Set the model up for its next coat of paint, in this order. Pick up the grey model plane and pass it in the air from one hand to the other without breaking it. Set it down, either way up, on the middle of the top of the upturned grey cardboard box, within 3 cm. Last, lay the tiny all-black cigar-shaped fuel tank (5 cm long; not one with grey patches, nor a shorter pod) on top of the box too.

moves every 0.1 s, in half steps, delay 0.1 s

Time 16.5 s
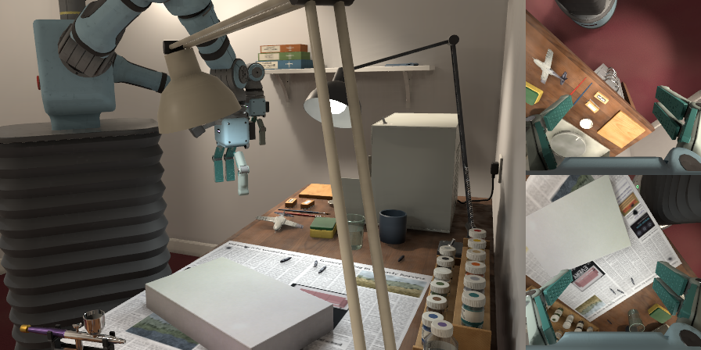C513 R486558496500600500464500593120e461457463 L494558654500600500465500594120e439512633

hold
R500496500 L500494500
R500484500e500484500 L500484500e500484500
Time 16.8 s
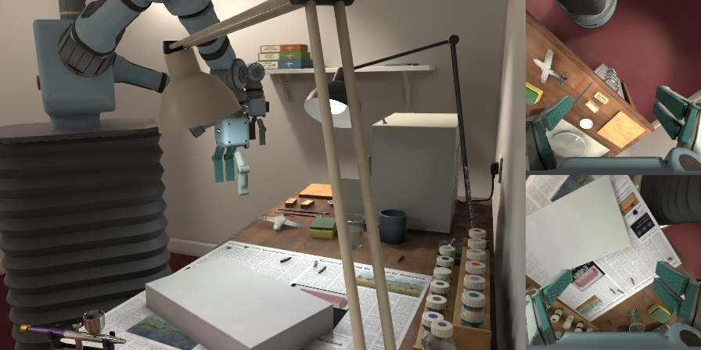C513 R486558496500600500464500593120e461457463 L494558654500600500465500594120e439512633

R500468500e500466500 L500468500e500468500
R500452500e499454498 L500452500e500454500
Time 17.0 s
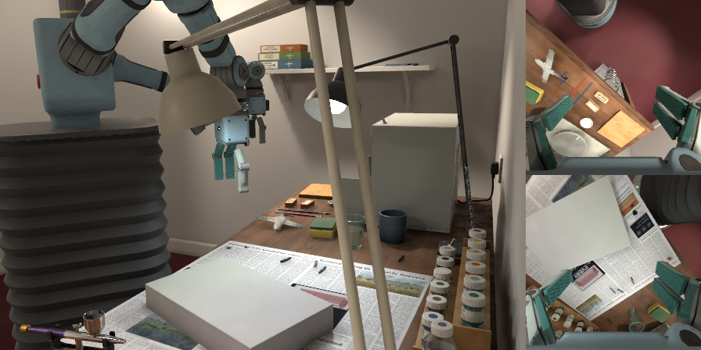C513 R486556496500600500464500593120e460456462 L494556654500600500465500594120e439511633

R497446500e495454497 L497446500e500452500
R497448500e497454497 L497450500e500454500
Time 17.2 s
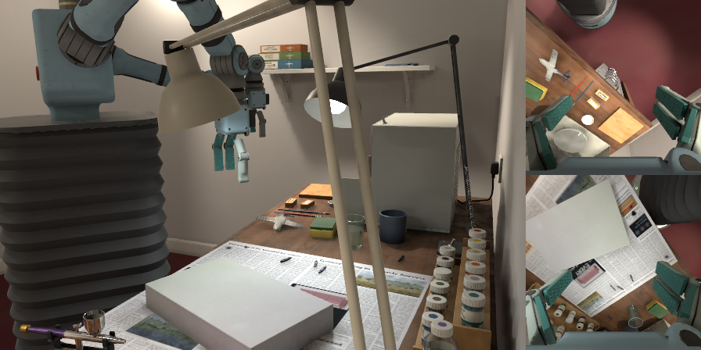C513 R486550496500600500464500593120e460452462 L494550654500600500465500594120e439506633

R499454498e500454500 L500454500e500454500
R500458500e501456502 L500458500e500456500
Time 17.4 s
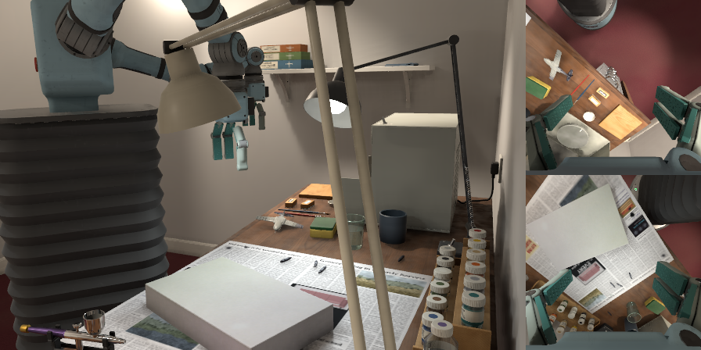C513 R486545496500600500464500593120e459446461 L494545654500600500465500594120e439501633

R500460500e501458502 L500458500e500458500
R500460500e503458503 L500460500e500458500
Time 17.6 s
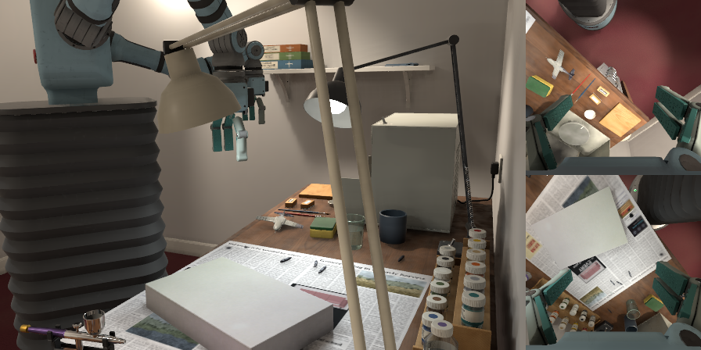C513 R486541496500600500464500593120e459442462 L494541654500600500465500594120e439496633

R500462500e503458503 L500462500e500458500
R500468500e507462505 L500468500e499462498
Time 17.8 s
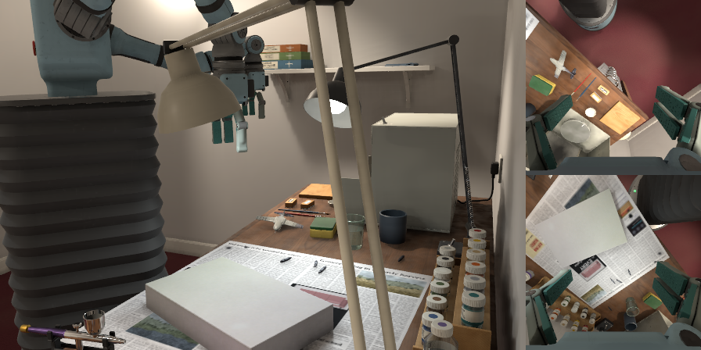C513 R486536496500600500464500593120e460437462 L494536654500600500465500594120e439492633

R500480500e508472506 L500480500e497474500
Re505486503 L500494500
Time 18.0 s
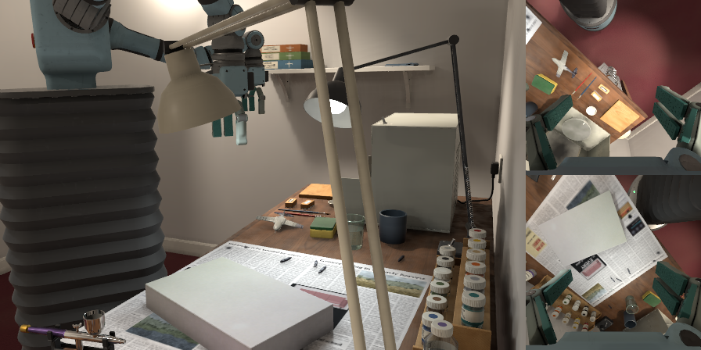C513 R486533496500600500464500593120e460433462 L494533654500600500465500594120e439488633

hold
hold
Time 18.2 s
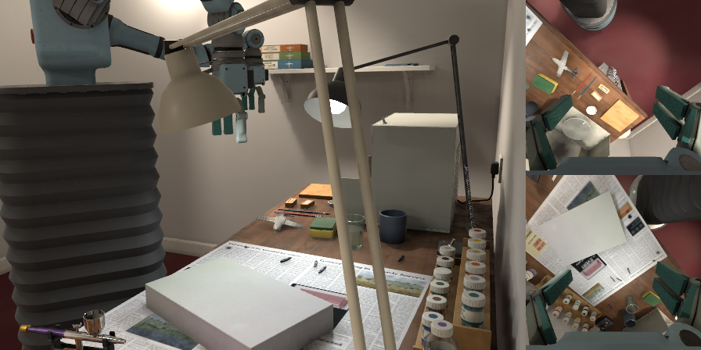C513 R486532496500600500464500593120e461431463 L494532654500600500465500594120e439486633

hold
hold
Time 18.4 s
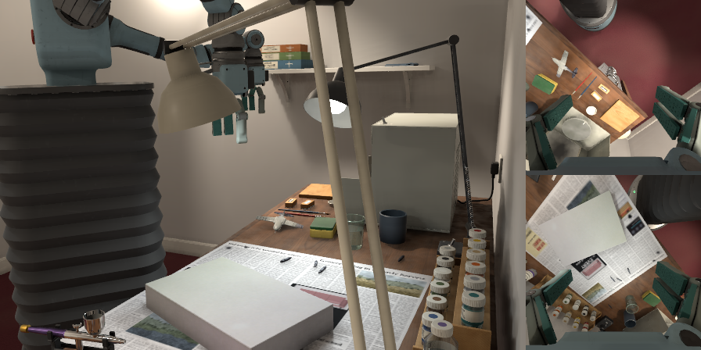C513 R486533496500600500464500593120e461431463 L494533654500600500465500594120e439486633

R481506505503508497460 L502500493499510498460
R465512514506516495460 L507504486496524495460
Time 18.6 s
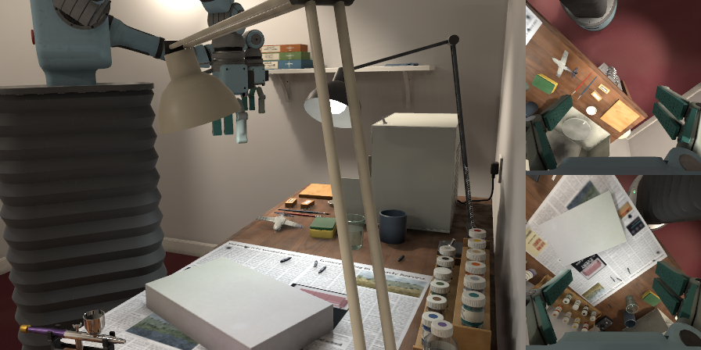C513 R486533496500600501465500594120e461431463 L495533654500600500466500594120e439486633

R456514531517524489460 L512508474494542492460
R459516547526530481460 L518510462491558489460
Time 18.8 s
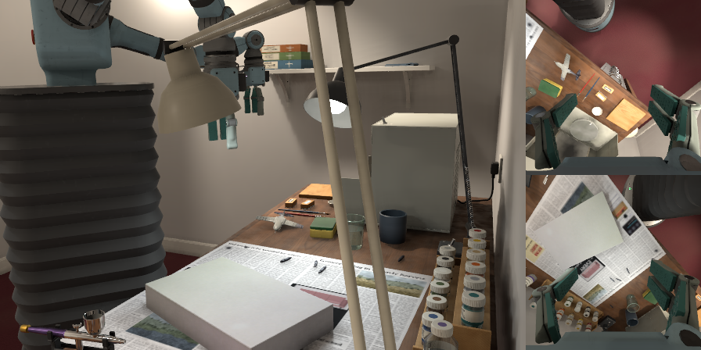C513 R481534498503600504472497596099e459435459 L496534652502600498477502597101e439487633

R481516555532534473460 L521512454490570485460
R505516556536534468460e423660441 L523514450490578482460
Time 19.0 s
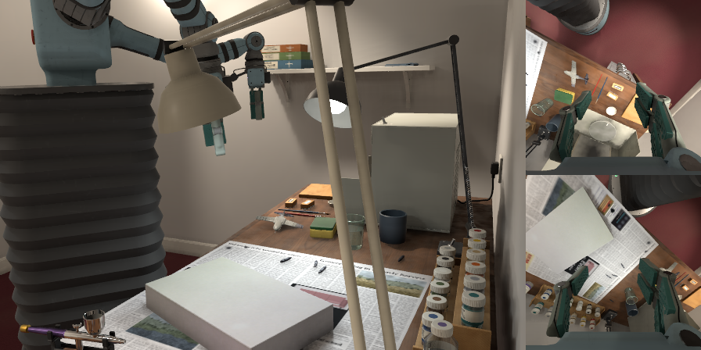C513 R478536502510599511480491598080e453445450 L497535649504600495494505600071e439488632

R511530551533532470460 L525514446492582478468
R510544544529530476460 L525512446492582475500
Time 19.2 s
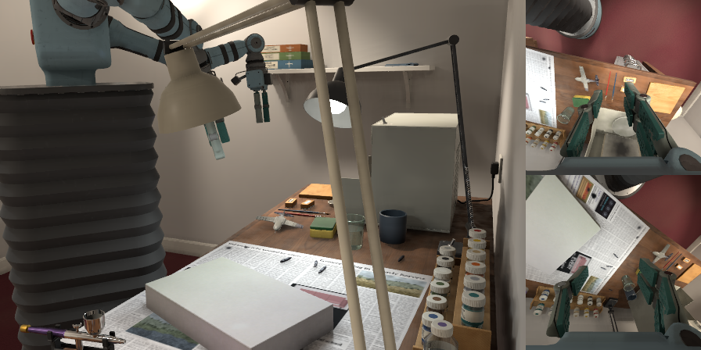C513 R478538510526594524493477597079e445461444 L500537642509599488530509595025e439489630

R520540533522534482465 L525510446494582474500
R539528528514540486500 L523510442494582471500
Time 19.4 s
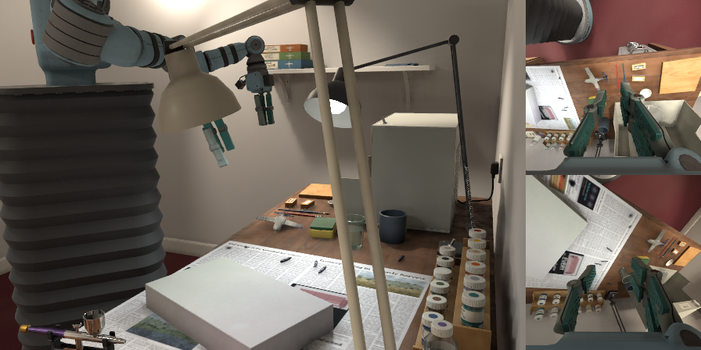C513 R480543514536589529502468595048e433483443 L503538636513598483558507581023e439491628

R564510533512542490500 L521508444495580468500
R582492546513540494500 L521504444496580467500
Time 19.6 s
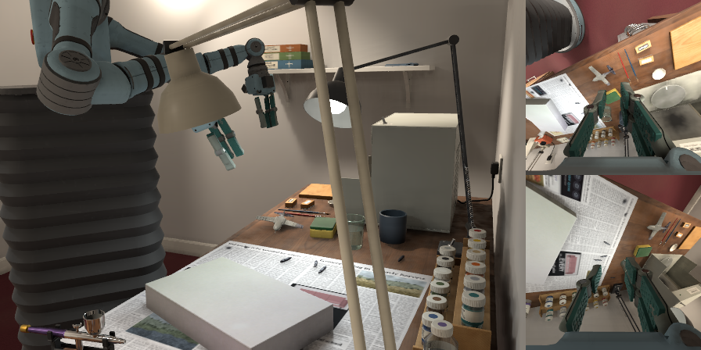C513 R485545516544585528515463592039e425501450 L505539630517596476580501561023e438492627

R590472568516536497500 L521504441496578464500
R588454588518528503500 L521504441498576463500
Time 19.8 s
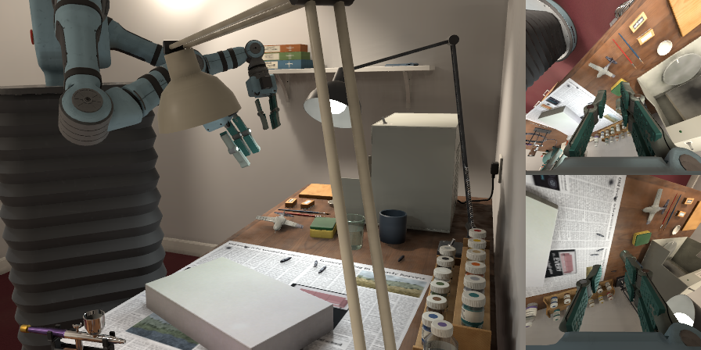C513 R494544522549583526527457586039e425516464 L507539624521593470593490535023e438493625

R574438599519518505500 L518500446499570462500
R557432598517508504500 L514498454499560464500
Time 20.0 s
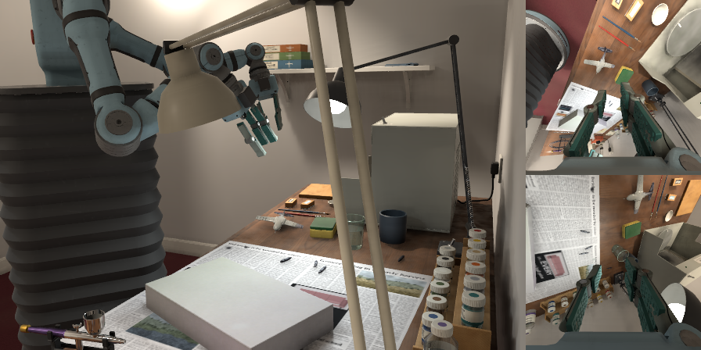C513 R503538531550582527536452580039e433525483 L510540617524590463597478508023e438494623

R539438579513502503500 L508498465500544472500
R523452553510500502500 L504498476500528482500
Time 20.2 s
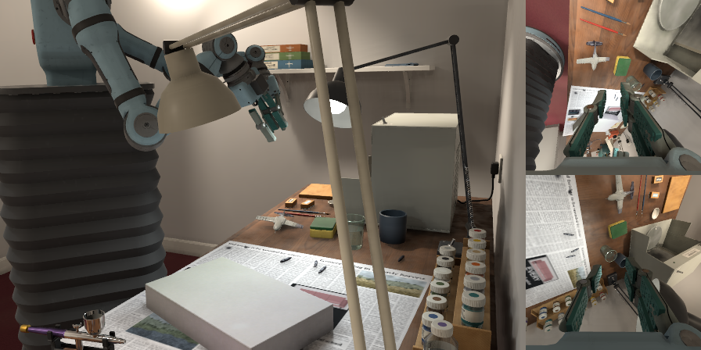C513 R509531542549582530539448576039e441527499 L511540613527587458593466488023e438496622

R510474525 L501498489501514492500
L501498494
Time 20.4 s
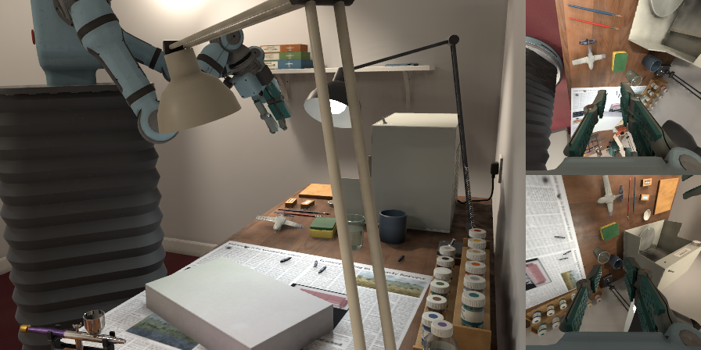C513 R511527546548581533540447575039e447525507 L511540611528585456590461481023e437496621

R499500498502498499500
R499500498
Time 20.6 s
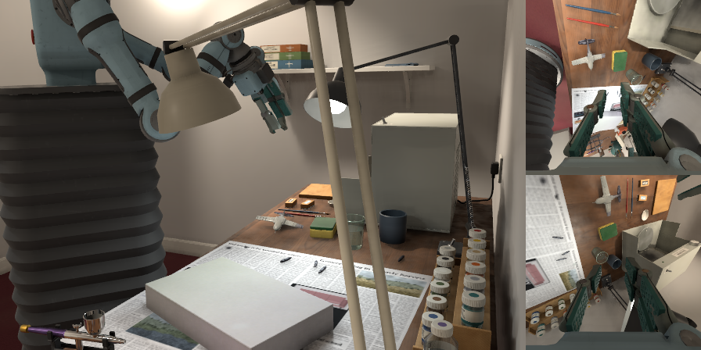C513 R511526547548581533539446575039e448524509 L511539611528585456590461480023e437496621

hold
hold
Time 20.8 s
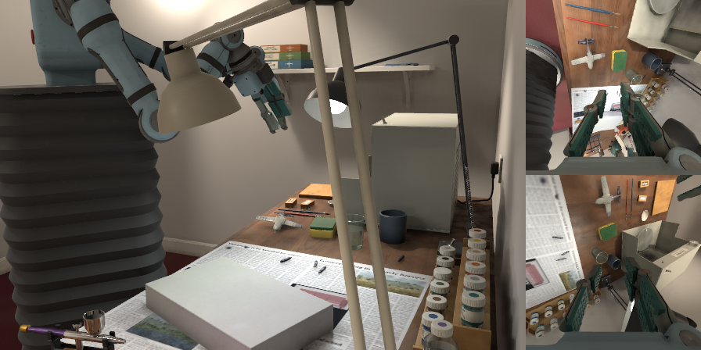C513 R511526546548581534539446574039e447525508 L512539611528585456590461480023e438496621

R500504500 L498504501
R500512500e498514501 L498512501e498514501
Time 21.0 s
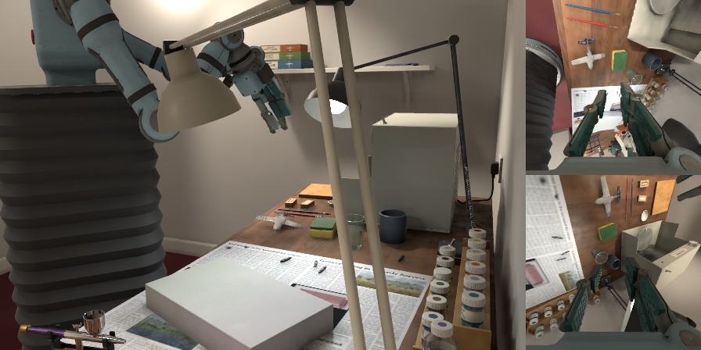C513 R511527546548581534539446574039e447524508 L512539611528585456590461480023e438496621

R500522500e503526503 L500522500e498526501
R500534500e503538503 L500534500e500538500
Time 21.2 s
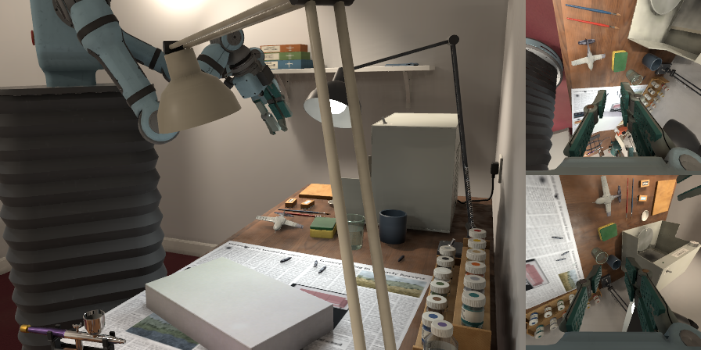C513 R511528546549581534539446575039e447525508 L511541611528585456590461480023e437497621

R500540500e501542502 L502540499e500542500
R500548500e497546500 L500548500e498544501
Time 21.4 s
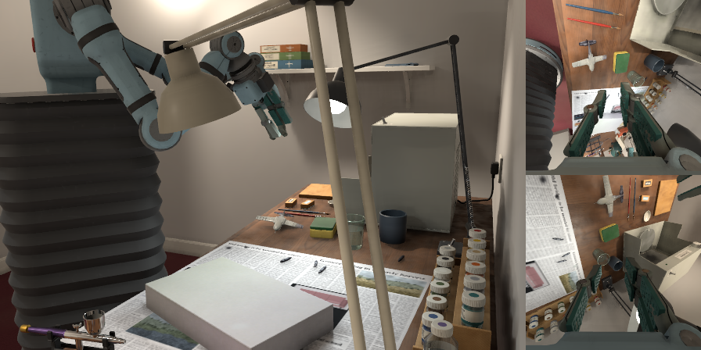C513 R511532546548581534539446575039e447529508 L511545611528585456590461480023e437501621

R500552500e494546499 L500552500e498546501
R500546500e497544500 L500546500e498544501
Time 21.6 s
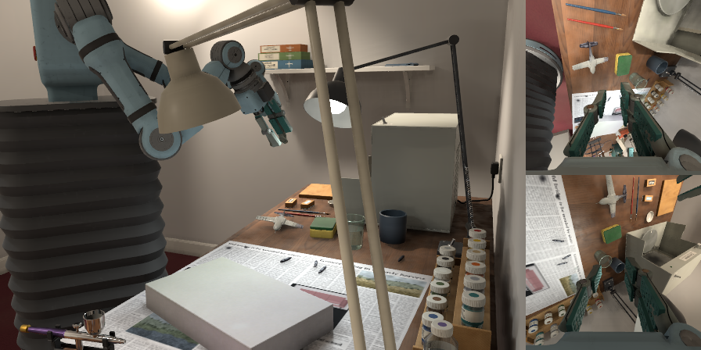C513 R511538546548581534539446575039e447534508 L511551611528585456590461480023e437505621

R498540501e501542502 L500538500e500542500
R499538498e501542502 L500538500e500544500
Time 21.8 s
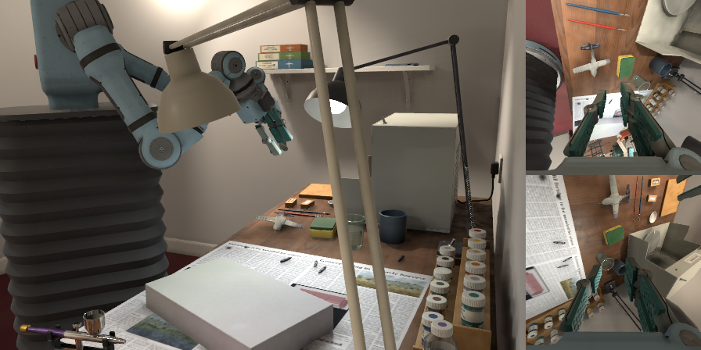C513 R511543546548581534539446575039e446539508 L511556611528585456590461480023e437510621

R499546498e498546501 L500546500e498546501
R500546500e498546501 L500546500e498546501
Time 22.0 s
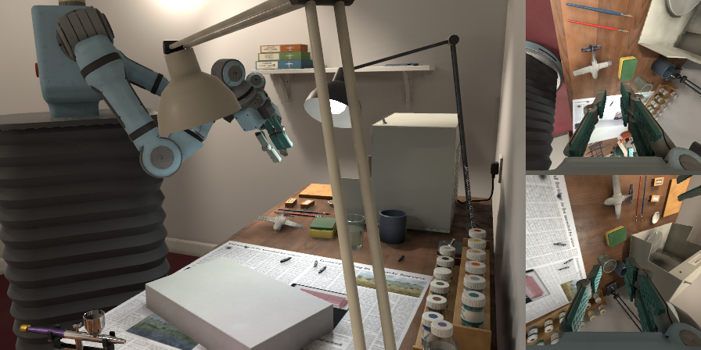C513 R511548546548581534539446575039e446544508 L511561611528585456590461480023e437515621

R500544500e500544503 L500544500e498546501
R500540500e501542502 L500542500e498544501
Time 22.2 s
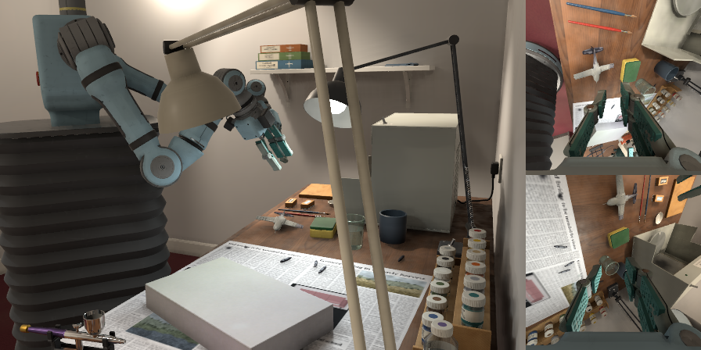C513 R511552546548581534539446575039e446549508 L511565611528585456590461480023e437520621

R500544500e498544501 L498544501e498544501
R500542500e498544501 L498542501e498544501
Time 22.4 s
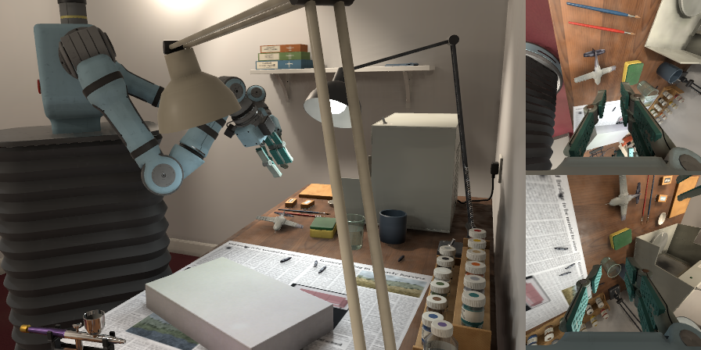C513 R511557546548581534539446575039e446553508 L512570611528585456590461480023e437524621

R500540500e498542501 L500540500e500542500
R500538500e501542502 L499540498e500542500
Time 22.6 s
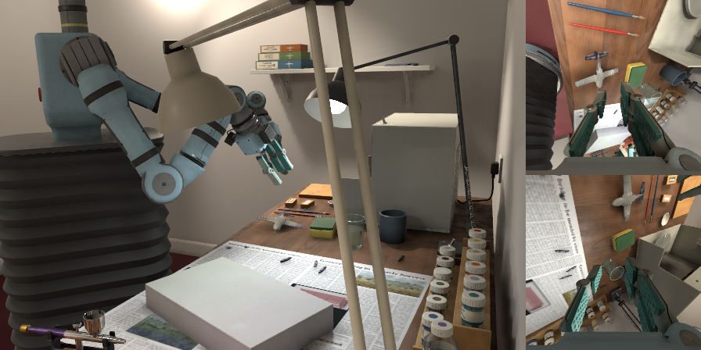C513 R511562546548581534539446575039e446558508 L511575611528585456590461480023e437529621

R500540500e501542502 L500540500e500542500
R499544498e498544501 L500542500e500542500
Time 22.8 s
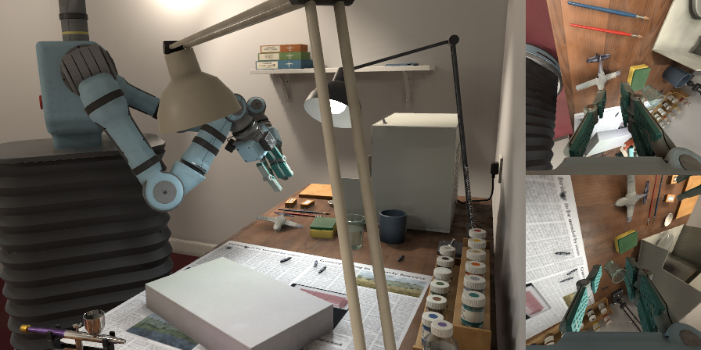C513 R511566546548581534539446575039e446562508 L511579611528585456590461480023e437533621

R499544498e498544501 L500544500e500544500
R500542500e500544503 L500542500e500544500
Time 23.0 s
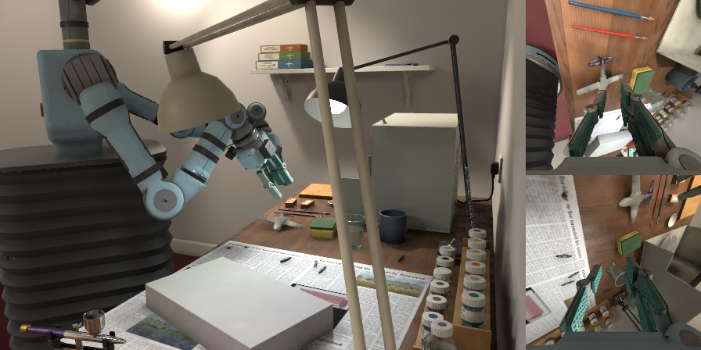C513 R511571546548581533539446575039e446567508 L511584611528585456590461480023e437538621

R500542500e500544503 L500542500e498544501
R498544501e498544501 L500544500e498544501
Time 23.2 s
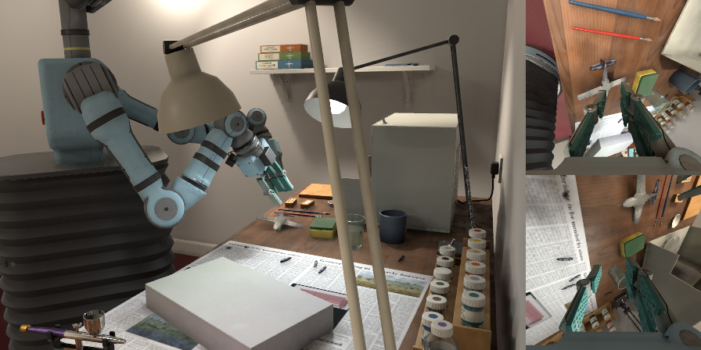C513 R511575546548581533539446575039e446571508 L511588611528585456590461480023e437542621

R498542501e498542501 L500542500e498544501
R500536500e501540502 L500536500e500542500
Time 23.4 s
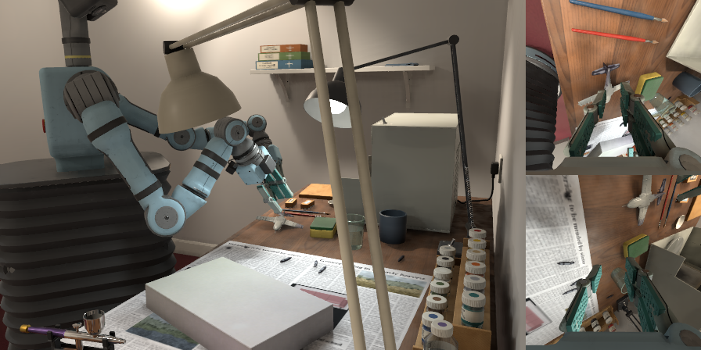C513 R511580547548581534539446575039e446576508 L511593611528585456590461480023e437547621

R500530500e507538502 L500530500e500542500
R500520500e507528502 L499520498e500530500
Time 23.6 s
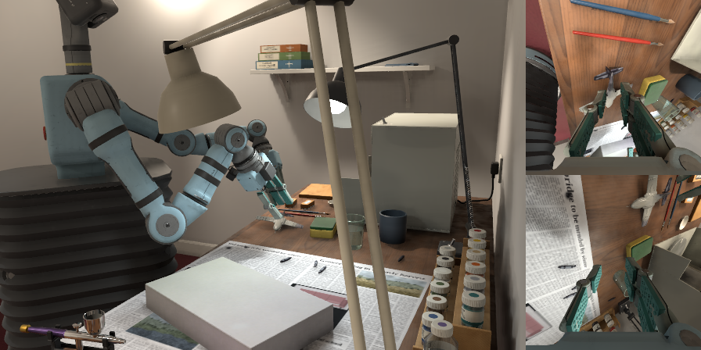C513 R511584547548581534539446575039e446580508 L512597611528585456590461480023e437552621

R500510500e503512500 L499510498
hold
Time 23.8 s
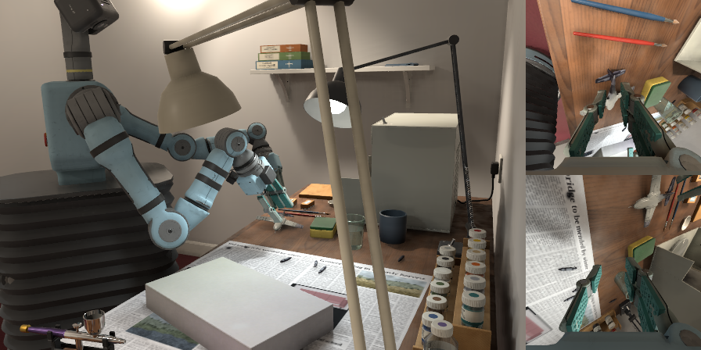C513 R511586547548581534539446574039e448584508 L511598611528585456590461480023e437555621

hold
hold
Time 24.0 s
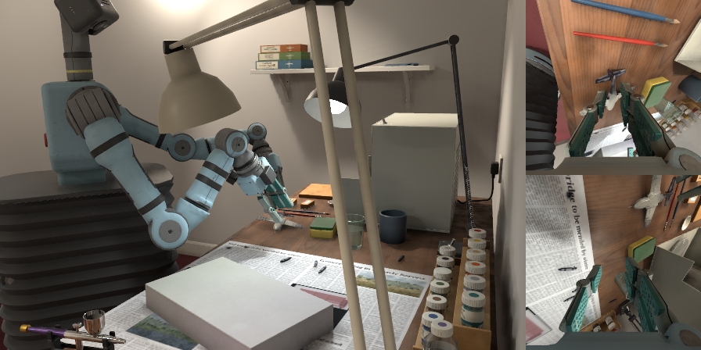C513 R511586547548581534539446575039e448584508 L511599611528585456590461480023e437556621

hold
L502506499
L503510495
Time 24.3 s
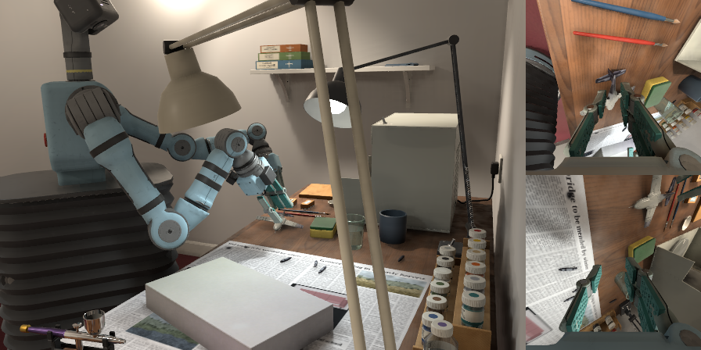C513 R511586547548581534539446575039e447584508 L511599611528585456590461480023e437556621

L505518491
L507524486499500498500
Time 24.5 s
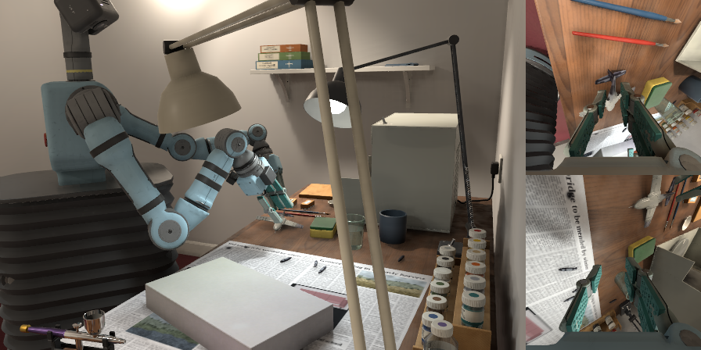C513 R511586547548581534539446575039e447584508 L512600610528585456590461480023e438555621

L509526485
L507524486
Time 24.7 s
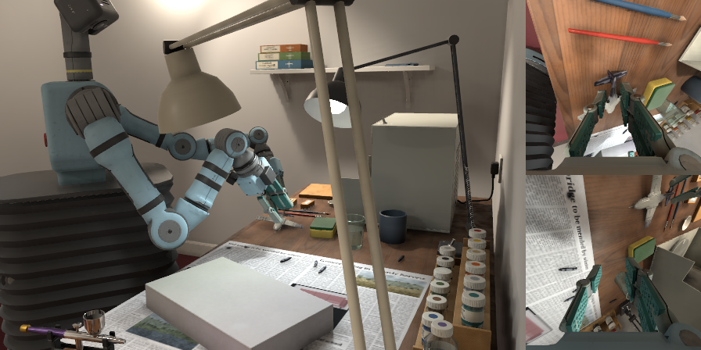C513 R511586547548581534539446575039e447584508 L512602609528585455590461480023e438555621

L505518491500500500500
L504514492
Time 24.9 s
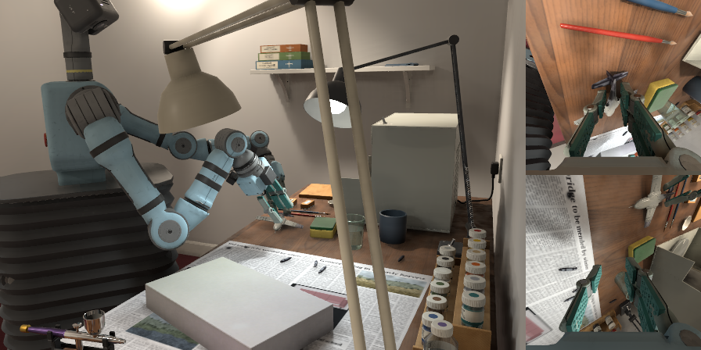C513 R511586547548581534539446575039e447584508 L513605607528585455590460480023e439554620

hold
hold
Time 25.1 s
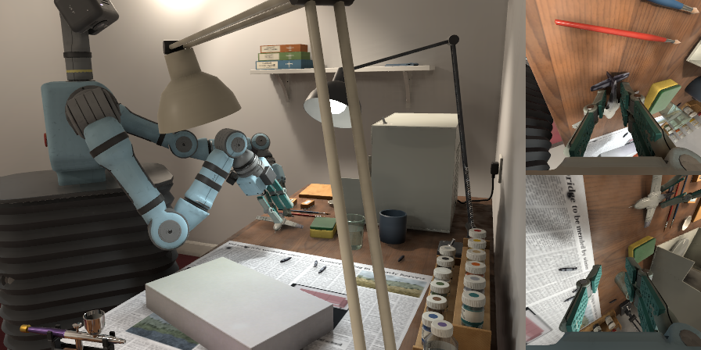C513 R511586547548581534539446575039e447584508 L514606606527585455590461480023e439553620

hold
L500500500500500500487
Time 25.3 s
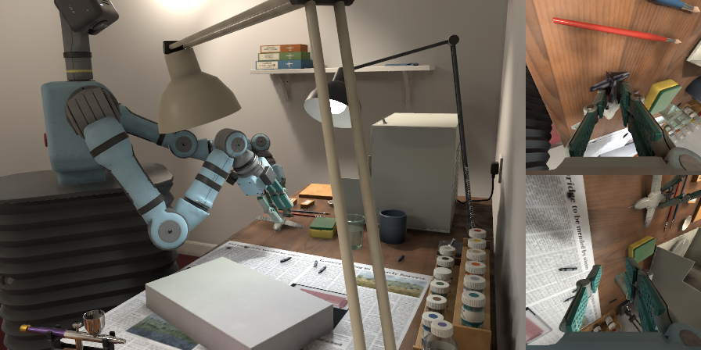C513 R511586547548581534539446575039e447584508 L514607606528585455590460480023e439553620

hold
hold
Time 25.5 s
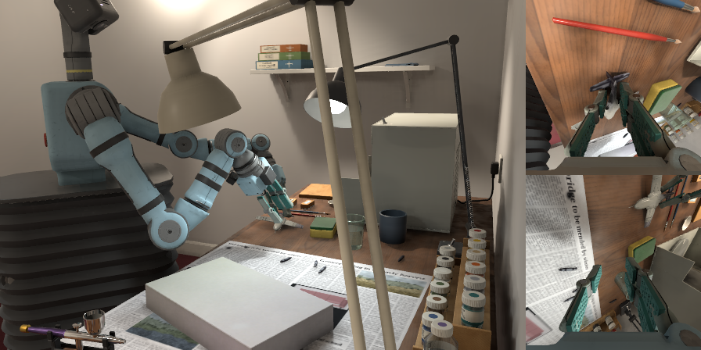C513 R511586547548581534539446575039e447584508 L514607606528585455590460480021e439553620

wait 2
L500500500500500500497
L500500500500500500497
L498500501500500500497
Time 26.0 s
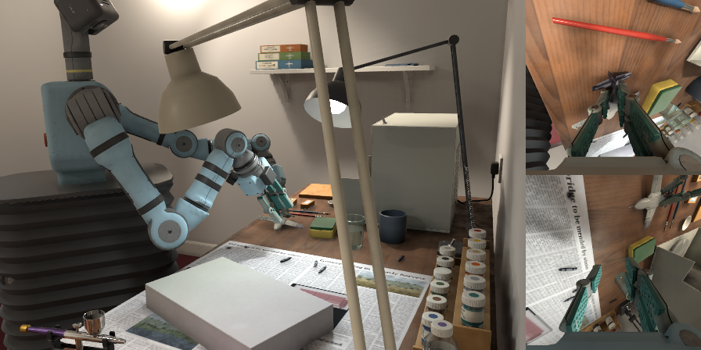C513 R511586547548581534539446575039e447584508 L514607606528585455590460480013e439553620

L498500501500500500506
hold
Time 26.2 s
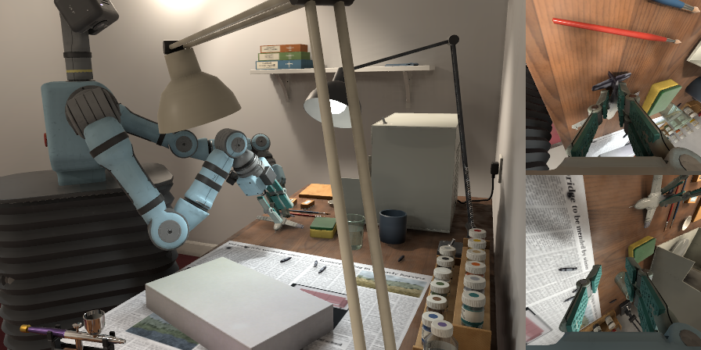C513 R511586547548581534539446575039e447584508 L514607606528585455590460480013e439553620

L500500500
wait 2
R503498503501502502500 L498492501
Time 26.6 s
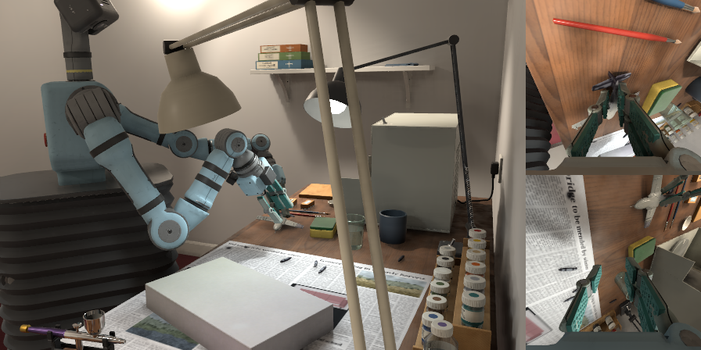C513 R511586547548581534539446575039e447584508 L514607606527585455590460480013e439553620

R506494508503502503500 L498482501
R510490515505504506500 L500472500500504497500
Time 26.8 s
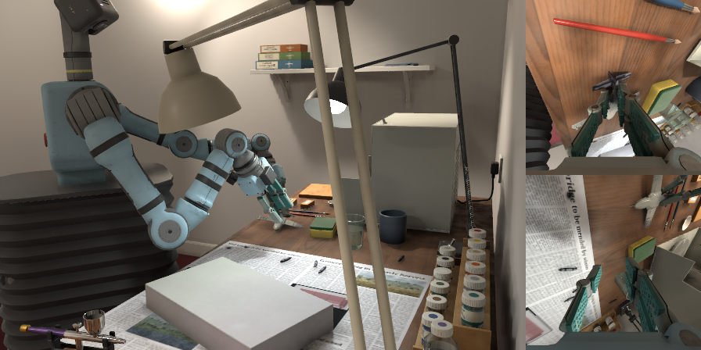C513 R511586547548581534539446574039e448584509 L514606606528585455590460480013e439553620

R515486521508506509500 L502464493501510492500
R519484526510508512500 L510456481503520485500
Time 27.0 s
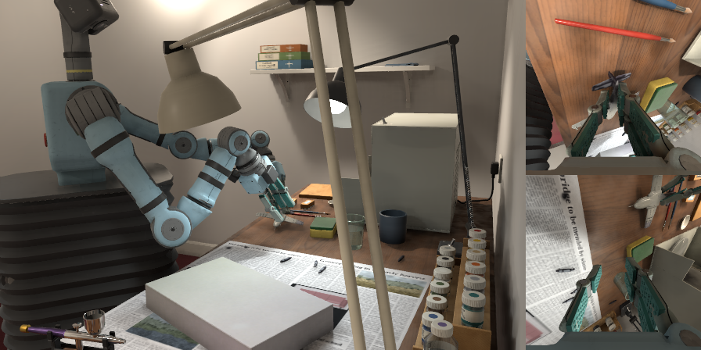C513 R512585548547581534541445573039e449583510 L514603606528585455589460479013e439554619

R520482530511508514500 L516456469505528478500
R521480532513508513500 L521456457507536474500
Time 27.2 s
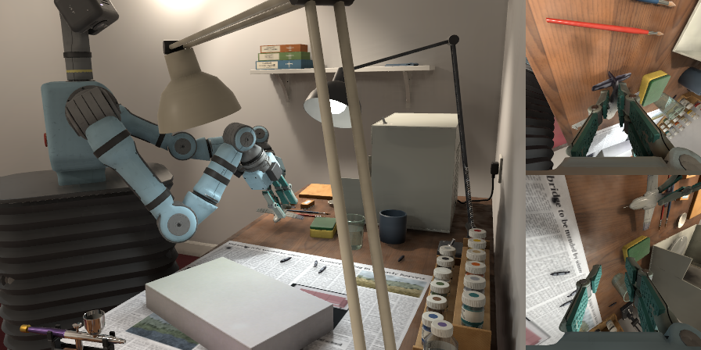C513 R514583551544582536546445570039e453581513 L515599605530584454585455473013e439554619

R523480531513508513500 L525458451507540468500
R523480531513508513500 L526458450508542465500
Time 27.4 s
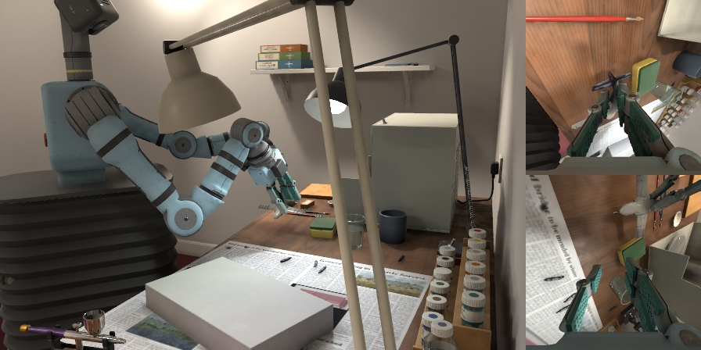C513 R517581554541583538551445566039e456578516 L517594601532582453577449462013e440553617

R521482529513510513500 L526462453507540468500
R519482526512508511500 L524464454506536469500
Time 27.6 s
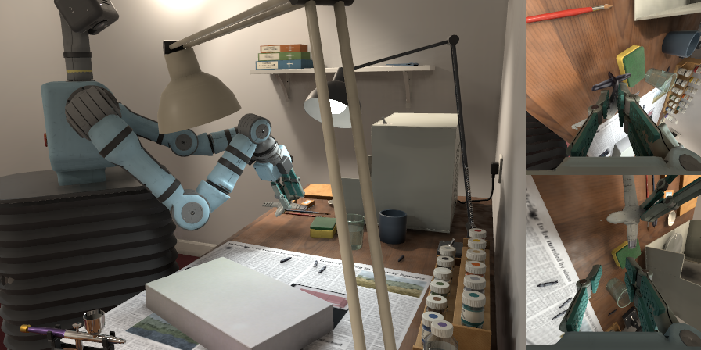C513 R519579558538583541556444562039e459575518 L520589595534580450562441449013e441551614

R518484524509506511500 L521466462506532472500
R512488518508506509500 L516474472503524479500
